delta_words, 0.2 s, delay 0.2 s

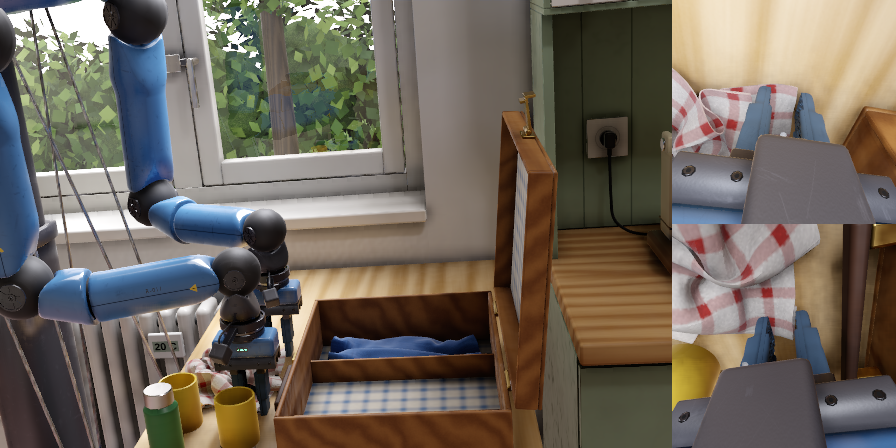R -191 645 1221, 0 100 1, 99 0 -11, 23. L -165 646 1429, 0 100 0, 99 0 -11, 25. Base. Camera 659, -3 28 96, 100 10 0

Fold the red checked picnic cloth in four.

R left 4 down 3 tipaway 0 close 6 L left 3 down 2 tipaway 0 close 6 B500500500
